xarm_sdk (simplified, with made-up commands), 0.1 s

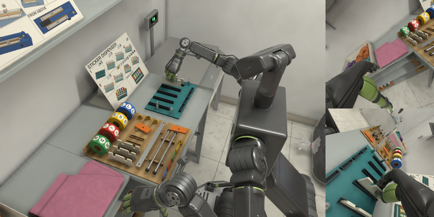R 486 -429 866, 26 -2 -97, 10 99 0, 1, tips 15 39 125, 24 56 126, 6 56 126, -10 41 59, -21 40 54. L 310 438 1020, -1 0 -100, -100 0 1, 96, tips 15 12 123, 21 -106 124, 4 -106 125, -13 -107 122, -28 -104 102. Base. Camera 147 783 1792, 23 -70 -68, -95 -31 0
right.set_servo_cartesian([486.1, -429.4, 865.9, 179.7, 15.1, 174.2])
right.set_gripper_position(11)
right.move_thumb(14.7, 39.3, 124.8)
right.move_index(24.1, 55.5, 125.7)
right.move_middle(6.1, 55.5, 125.8)
right.move_ring(-9.6, 41.0, 59.2)
right.move_little(-21.4, 40.4, 53.6)
left.set_servo_cartesian([310.3, 437.9, 1020.0, 179.4, -0.1, -90.0])
left.set_gripper_position(850)
left.move_thumb(15.1, 12.0, 123.1)
left.move_index(21.1, -105.7, 124.2)
left.move_middle(4.0, -106.2, 125.3)
left.move_ring(-12.6, -106.9, 121.5)
left.move_little(-28.2, -104.4, 102.2)
base.move(0.0, 0.0, 0.0)

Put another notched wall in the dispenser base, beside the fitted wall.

right.set_servo_cartesian([487.0, -429.3, 862.2, 180.0, 15.2, 174.1])
right.set_gripper_position(0)
right.move_thumb(15.5, 47.5, 121.8)
right.move_index(23.4, 52.1, 124.5)
right.move_middle(5.9, 51.8, 124.3)
right.move_ring(-9.7, 41.1, 59.1)
right.move_little(-21.2, 40.4, 53.5)
left.set_servo_cartesian([310.3, 438.1, 1019.9, 179.4, -0.1, -90.0])
base.move(-0.2, 0.1, 0.0)
